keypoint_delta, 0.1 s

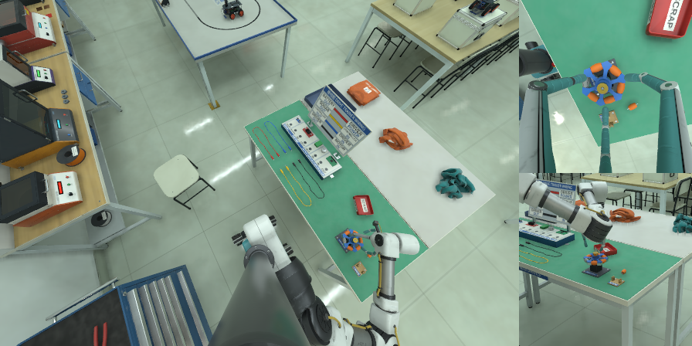R 558 1042 12, -6 100 8, 94 8 -34, 85, tips 0 -49 199, 42 24 199, -42 24 199. Base. Camera 1184, 0 93 36, 100 0 0

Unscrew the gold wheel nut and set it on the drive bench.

R486508504509508483518493479t500499500i500500500m500500500 B500500500
